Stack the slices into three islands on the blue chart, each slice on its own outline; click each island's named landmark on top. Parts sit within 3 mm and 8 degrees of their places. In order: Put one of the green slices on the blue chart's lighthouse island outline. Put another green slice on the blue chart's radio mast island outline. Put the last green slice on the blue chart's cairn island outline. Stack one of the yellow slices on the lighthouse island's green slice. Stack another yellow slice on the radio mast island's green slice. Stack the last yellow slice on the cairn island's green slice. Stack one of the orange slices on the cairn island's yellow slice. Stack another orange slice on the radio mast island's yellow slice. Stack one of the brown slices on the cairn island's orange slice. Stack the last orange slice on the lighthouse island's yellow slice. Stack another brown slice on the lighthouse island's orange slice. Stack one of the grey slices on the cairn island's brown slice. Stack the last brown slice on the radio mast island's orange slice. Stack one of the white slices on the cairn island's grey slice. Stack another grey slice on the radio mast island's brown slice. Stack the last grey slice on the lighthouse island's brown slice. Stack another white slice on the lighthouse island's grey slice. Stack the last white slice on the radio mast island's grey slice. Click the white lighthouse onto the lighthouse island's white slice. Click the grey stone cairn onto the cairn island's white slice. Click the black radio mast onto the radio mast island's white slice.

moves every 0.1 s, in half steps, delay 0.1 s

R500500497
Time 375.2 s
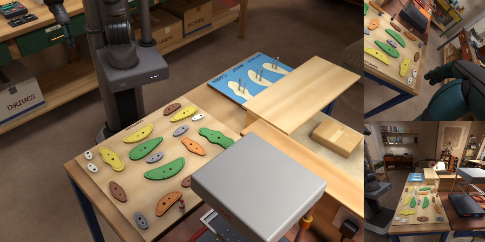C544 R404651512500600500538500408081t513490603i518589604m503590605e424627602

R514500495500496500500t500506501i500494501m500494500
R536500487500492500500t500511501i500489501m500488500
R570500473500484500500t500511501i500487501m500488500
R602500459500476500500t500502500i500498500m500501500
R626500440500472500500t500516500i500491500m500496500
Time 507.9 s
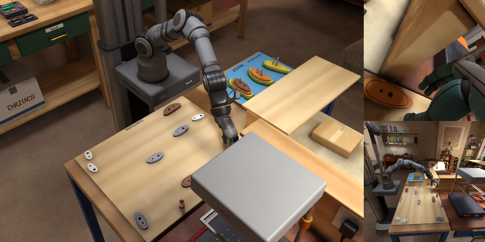C544 R536710434499600500534501406039t513513604i518565605m504565605e504652534

R507562479499492498500
R504546489
R501526494
hold
R500504500
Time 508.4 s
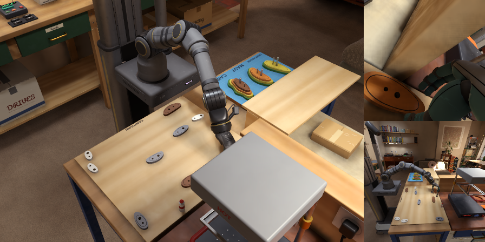C544 R537721430500600500539500408039t513513604i518565605m504565605e504659527

hold
hold
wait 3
R501498502
hold
hold
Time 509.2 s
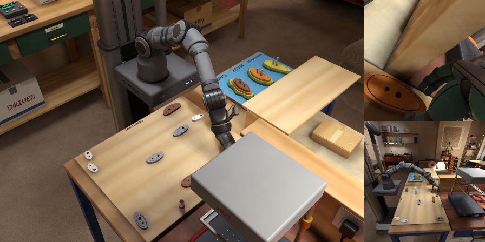C544 R537721431500600500539500408039t513513604i518565605m504565605e504659528

hold
R497512500
R497522500
R497522500
R500512500t500503500i500498500m500498500
R500504500t500505500i500496500m500495500
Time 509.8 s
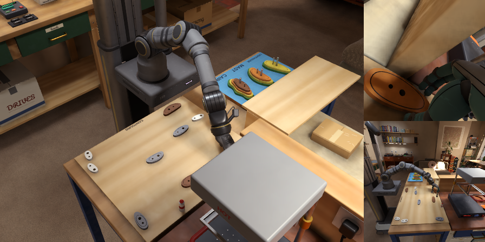C544 R537724431500600500539500408039t513513604i518565605m504565605e504659527

R500502500i500496500
Rt500504500i500496500m500495500
Rt500504500i500496500
Rt500501500i500499500m499500500
Rt500505499i500498500m500500499
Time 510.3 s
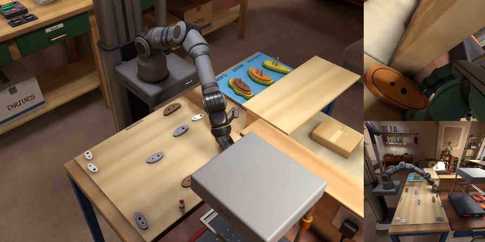C544 R537725431500600500539500408030t513517604i517560605m504559605e504659527

Rt500507498i500497499
R498500501502498499500t500508498i500495499m500497499
R496500508t500507499i500494499
R493498518502496499500
R497498535500490500500
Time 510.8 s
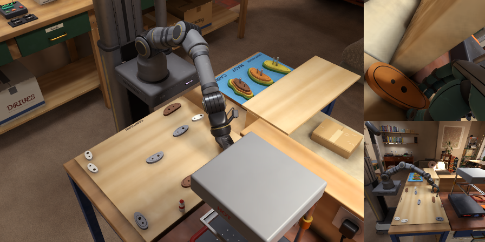C544 R537725431500600500540500408027t513520604i518560605m503559604e504658528

R501498550500484500500t501508499i500494499m500497500
R504498560500478500500
R503500563500474500500t501509498i500493499
R495500559501470502500
R488500553501470502500e468462517
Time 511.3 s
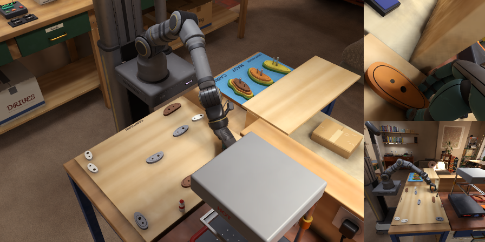C544 R537725441500600500550500414026t513520604i518559605m503558605e500650533

R485500539500474500500t501509498m500497499e471472512
R485500527500482500500e478480507
R491500515t501510498
Ri499492498
hold
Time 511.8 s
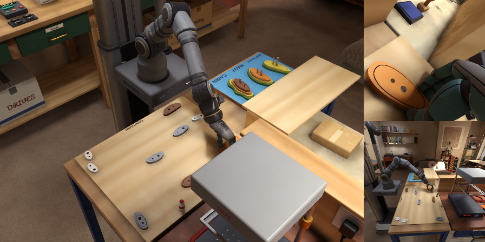C544 R535725450500600499564500423026t513520604i518559606m503558605e495644535

hold
Rt501508499i500494499
Rt500503500i500498500m500499500
Rt500499500i500501500m500501500
Ri500502500m500502500
Rt500499500i500502500m500503500
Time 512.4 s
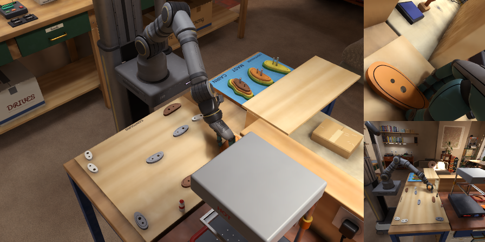C544 R535725450500600500564500423029t513518605i517560606m503558605e495644535

Rt500498500i500503500m500503500
Rt500495500i500506500m500506500
Rt500494500i500508500m500507500
Rt500495500i500508500
Ri500504500
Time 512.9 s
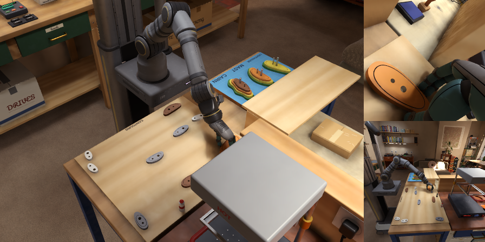C544 R535725450500600500564500423042t513513605i517568606m503567605e495644535

Ri501500500
Rt500499500i500498500
R500498500t500498500i500499500m500502500
R506490508500496500500
R515480516500492500500i500501500
R525480529500486500500
R531486534502482499500
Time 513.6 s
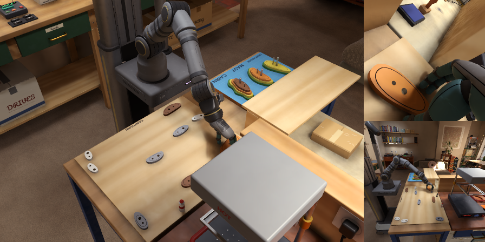C544 R536723451500600500566500425046t513510605i518569606m503569605e494643536

R530494532502484499500
R523496523502488499500
hold
R504498505
hold
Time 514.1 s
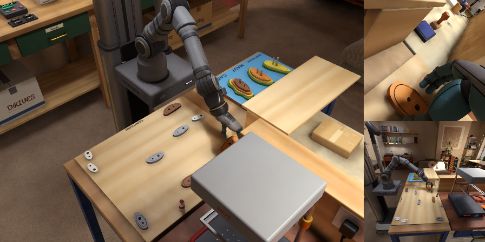C544 R542721457500600500573500432047t513510605i518569606m503569605e494641538

hold
hold
R500510500
R500520500498498501500
R500520500
R499514498t500503500i500498500m500497500
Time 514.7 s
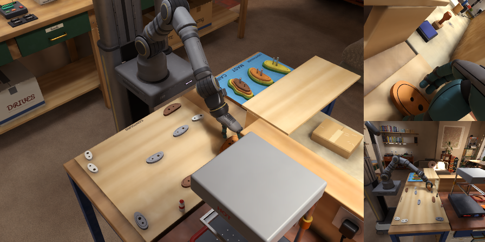C544 R542724457500600500574500432047t513510605i518569606m503569605e494642538

Rt500505500i500495500m500495500
Rt500505500
Rt500505500i500495500m500495500
R500500500t500501500i500499500m501500500
Rt500508499i500495499m500498500
Rt501516497i500490498m500496499
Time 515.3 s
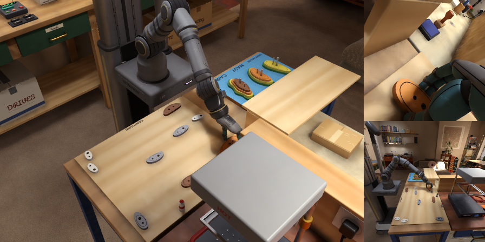C544 R542725457500600500574500432038t513514605i518565606m503564605e494642537

Rt502520495i500487497m500494498
R499496498
R499476498t502520495i499485497m500492498
R499448498
R500408500
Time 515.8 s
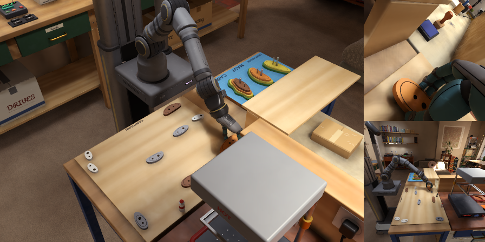C544 R542723457500600500574500432035t513516604i518564605m503563605e494642537

R501374502
R503354508500498500500
R509352521500492500500
R530386558500474500500
R550426598501458502500
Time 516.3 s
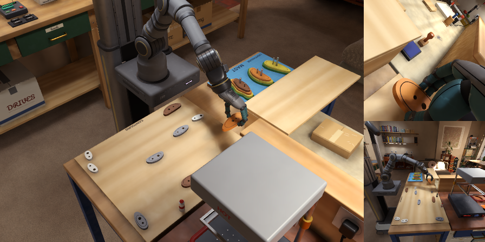C544 R544693461500600499577500436035t513516604i517563605m503563605e489635546

R566466628503446500500
R573486640502440499500
R573498643502438499500
R573500643500438500500
R573500643500438500500
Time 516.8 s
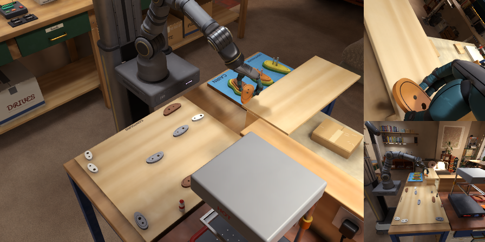C544 R559689490500600499597500475035t513516604i517563605m503563605e485631554

R573500643501438502500
R575500642503440500500
R575502642503440500500e525506516
R575502642502440499500e534510514
R575504642502438499500
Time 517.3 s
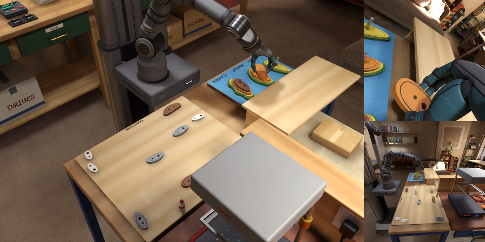C544 R574689518499600500599501516035t513516604i517563605m503563605e486631557

R572510642502438499500
R572514639502440499500
R569520634502442499500
R566526628500446500500t500521495i500486497
R556534611500452500500
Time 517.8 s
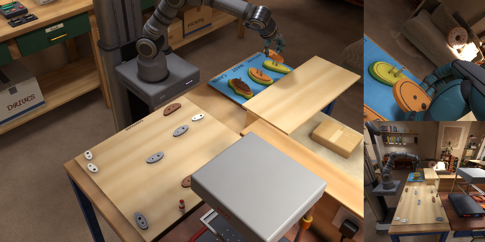C544 R590692548500600500582500558035t513516604i517563605m503563605e497635559

R548540594502460499500
R536546569502470499500
R524548547502480499500
R514542527500488500500
R505532514
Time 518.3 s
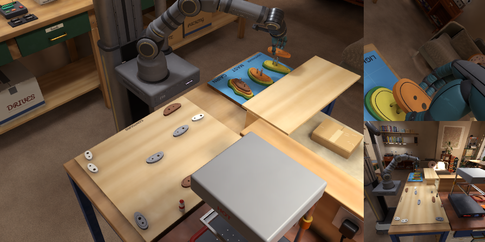C544 R600702566500600500564500577035t512516604i518563605m503563605e510644560

R502518503
R500508500502500499500t503521495
hold
hold
hold
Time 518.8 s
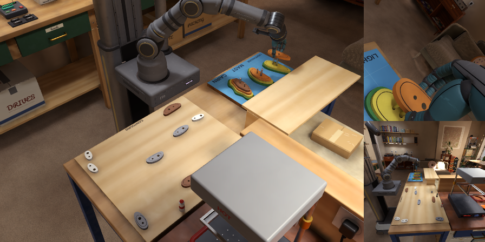C544 R600705567500600500563500577035t513516604i518563605m503563605e510645560

hold
hold
R498498497
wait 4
R499502498500498500500
R498506497
R498510497
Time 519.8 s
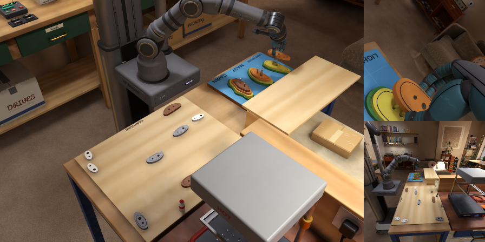C544 R600705567500600500563500578035t513516604i518563605m503563605e510645560

R499512498
R499512498
R499512498
R499512498
R499512498
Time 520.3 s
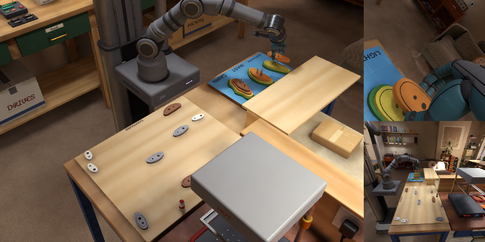C544 R600708567500600500563500578035t513516604i518563605m503563605e511645559

hold
hold
hold
R499500498
R497508500
R497518500
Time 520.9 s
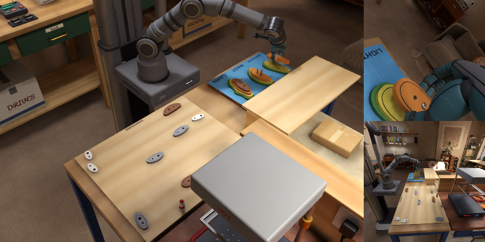C544 R600710567500600500563500578035t513516604i518563605m503563605e511646559

R499530498
R499536498
R499534498
R499524498
hold
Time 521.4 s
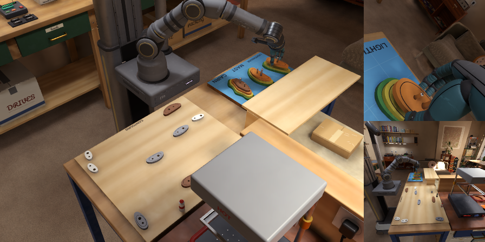C544 R600716567500600500563500578035t513516604i518563605m503563605e512647559

hold
hold
Rt502516497i499489498m500495499
Rt500505500i500496500m500498500
Rt500499500i500501500m500501500
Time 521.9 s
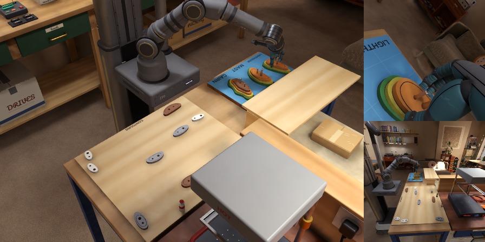C544 R600717567500600500563500578036t513515605i518564605m503563605e512647558

Rt500499500i500501500m500501500
Rt500499500i500502500m500502500
Rt500498500i500502500m500503500
Ri500502500
Rt500498500m500501500
R499496498t500497500i500502500m500501500
R499474498t500496500i500504500m500503500e496494511
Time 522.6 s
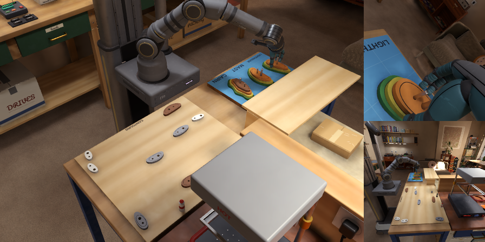C544 R600717567500600500563500578044t513511605i518567605m503567605e512647558

R496446495i500503500
R490406487500504500500
R481380469500510500500t500504500i500497500m501497500
R462378438500522500500t500503500i500498500m501499500
R442396409500532500500t500509499i500494500m500497500
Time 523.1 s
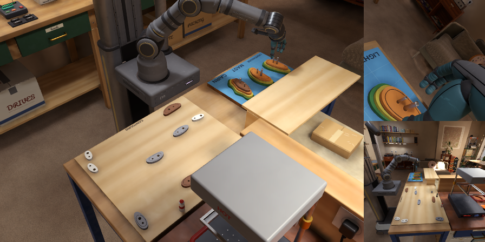C544 R597699562500600500567500574045t513511605i518568605m504568605e507641560

R425430384500540500500t500502500i500497500m500498500
R418458369500544500500t500507499i500495499m500497499
R413482362501548502500t500499500i500501500m500499500
R411492359501548502500i500501500
R411498359498550501500
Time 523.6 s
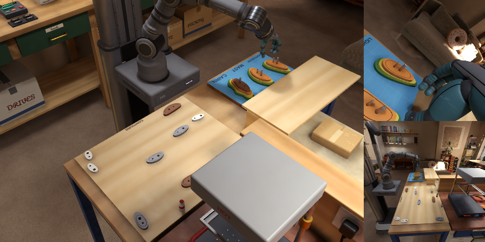C544 R580689535500600501587499549038t513515604i518565605m503566605e491632558

R411498359498548501500t500498500
R414500359498550501500
R412500358500548500500
R412500358500550500500
R411500359500548500500
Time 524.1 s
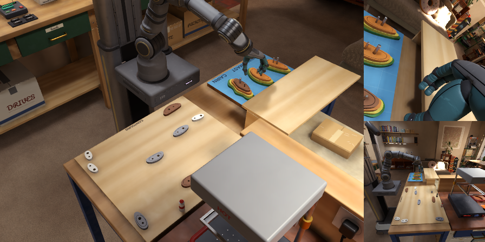C544 R560689505500600500599499514040t513513604i518565605m503566605e483630555

R412500361498550501500
R412502361498548501500
R414504359498550501500e514514466
R414506359500548500500
R415510361500550500500
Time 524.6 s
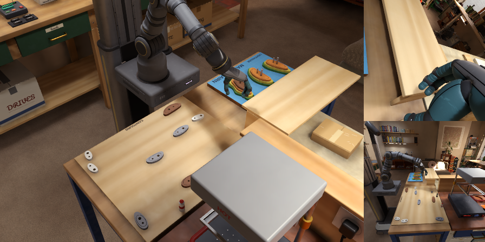C544 R541690475500600500597500477040t513513604i518565605m503566605e484632549

R412514361500548500500
R412520361498550501500
R413526362498548501500
R415534364498548501500
R416542365500546500500
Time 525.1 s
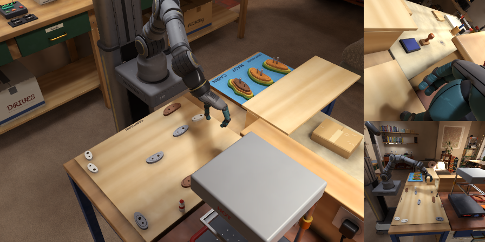C544 R524693448500600500584500446040t513513604i518565605m503566605e486638538

R421554372499546498500
R427566380497542500500
R437578399497536500500
R452584421498528501500
R468584446500520500500
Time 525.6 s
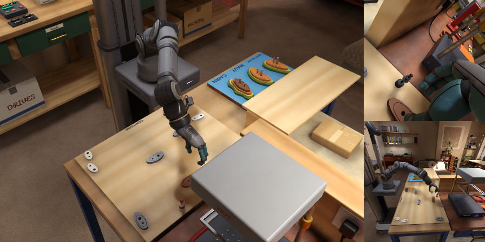C544 R506708421500600501562501422040t513513604i518565605m503566605e484657517

R481576466498512501500
R490560480
R495544491497504500500
R498526497499502498500
hold
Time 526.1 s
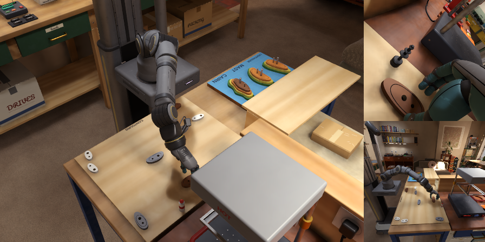C544 R504721416500600500557500418040t513513604i518565605m503566605e484663513

hold
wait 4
R501498502
hold
hold
hold
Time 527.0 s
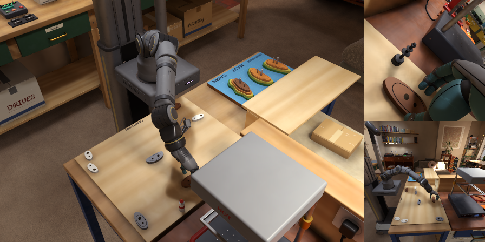C544 R504721416500600500557500418040t513513604i518565605m503566605e484663514

R500512500
R500520500
R500520500
R500512500t500503500i500497500m500497500
Rt500505500i500495500m500495500
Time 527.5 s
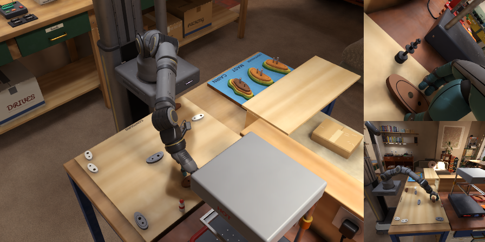C544 R504724416500600500557500418039t513513604i518565605m503565605e484664513

R501504502i500495500
Rt500504500i500495500m500495500
Rt500501500i500499500m500501500
Rt501508499i500495499m500499500
Rt501516497i500491498m500496499
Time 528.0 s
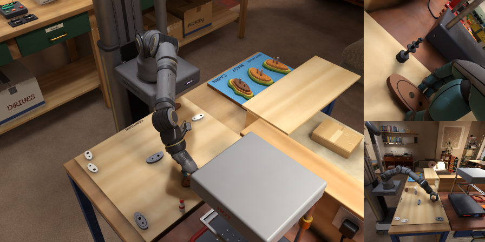C544 R504725417500600500557500418032t513517604i518561605m503561605e484663513

Rt502520495i500487497m500494498
R500496500m500494498e510504500
R501474502500502500500t502520494i499485496m500492498e509494505
R501450507500504500500
R503432523500512500500
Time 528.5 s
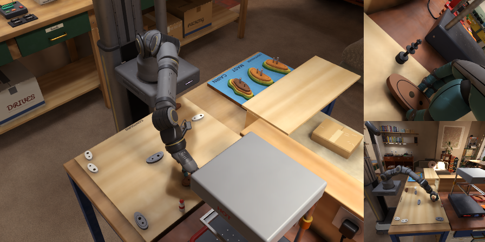C544 R504721417500600500557500418029t513519604i518560605m503560605e485662514

R506430544500520500500
R511438563500528500500
R512450574500534500500
R513460586501540502500
R517468593501542502500
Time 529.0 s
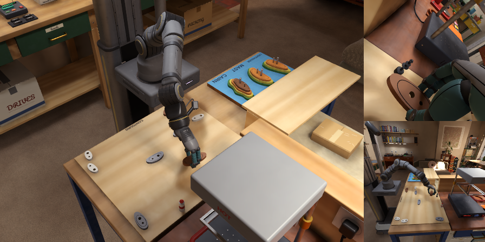C544 R506709430500600500538499408029t513519604i518560605m503560605e491647530

R519474597501542502500
R521480595500540500500
R523484591500538500500
R525488587501536502500e537486593
R526490586501534502500e540498591
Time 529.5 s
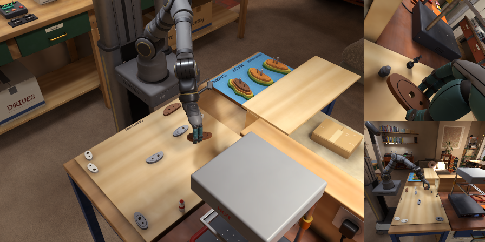C544 R511705450500600499510499400029t513519604i518560605m503560605e498638551

R529492586501534502500
R533492591500534500500
R538492597501536502500
R546492611501540502500
R557494625501542502500
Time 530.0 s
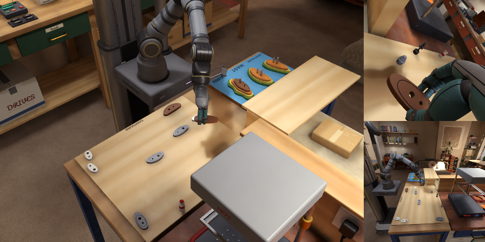C544 R517704468500600500486500401029t513519604i518560605m503560605e505639568

R567494638500542500500
R576496644500542500500
R583496643500540500500e521576608
R590498643501536502500
R596500640501532502500
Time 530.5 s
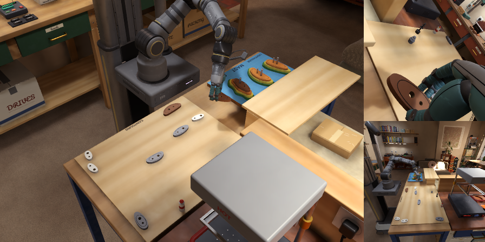C544 R533703498501600500457500410029t513519604i518560605m503560605e512652594

R599500638501528502500
R602500631501524502500
R603500623501520502500
R596500608501514502500
R588502594503510500500
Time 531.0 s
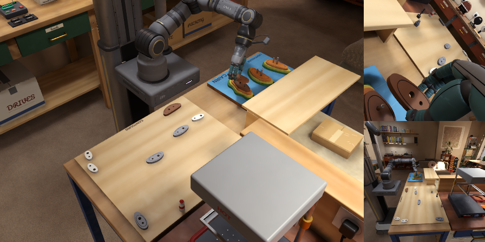C544 R556702528500600499440499420029t513519604i518560605m503560605e513664605

R573502575503506500500e520524490
R560502557503504500500
R543502540
R529500528
R515500513500502500500
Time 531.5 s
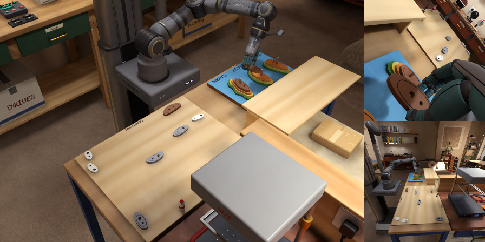C544 R569703541500600500437500422029t513519604i518560605m503560605e517668603

R506500505
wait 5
R499498496
hold
hold
hold
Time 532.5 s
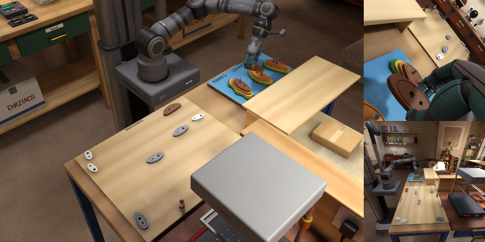C544 R570703541500600500436500423029t513519604i518560605m503560605e517668602

B500501500
B500509500
B500523500
B500538500
B500550500
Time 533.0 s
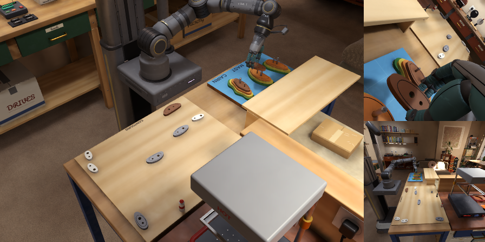C544 R576703547500600500436500423029t513519604i518560605m503560605e524668608

B500557500
B500558500
B500552500
B500540500
B500525500
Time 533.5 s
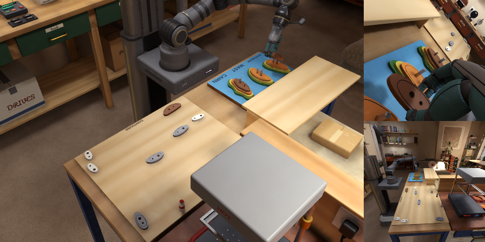C544 R596703564500600499436499423029t513519604i518560605m503560605e541668623

hold
hold
hold
hold
hold
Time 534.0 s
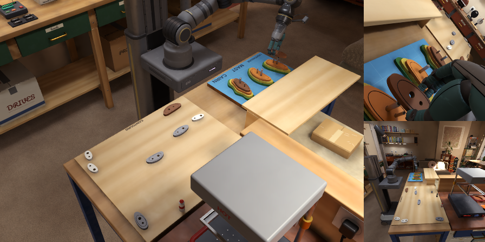C544 R598703566500600500436500423029t513519604i518560605m503560605e546668627

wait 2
R502504503
R506508505
R506512505
R503512500
hold
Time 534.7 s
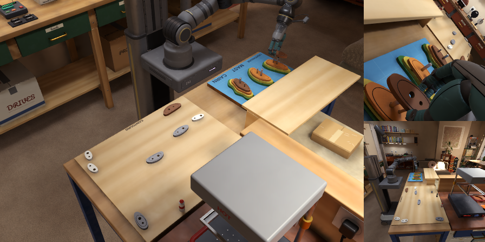C544 R599704567500600500436500423029t513519604i518560605m503560605e546669627

R499504498
hold
hold
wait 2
R499502498500498500500
R499506498
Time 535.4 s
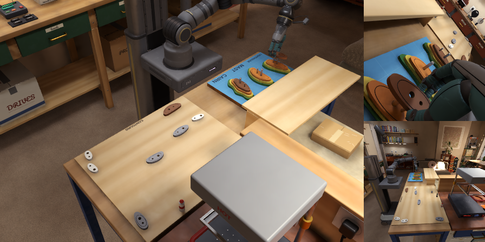C544 R599705567500600500436500423029t513519604i518560605m503560605e546669627

R499510498
R499512498
R499512498
R499514498
R499514498
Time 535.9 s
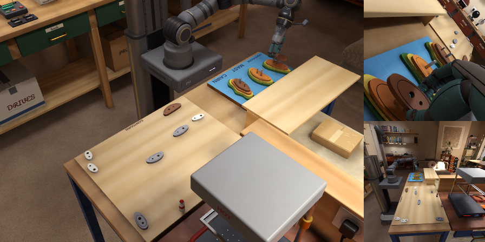C544 R599707567500600500437499422029t513519604i518560605m503560605e546670628

R499514498
R499514498
R500514497
R500514497
R500512497
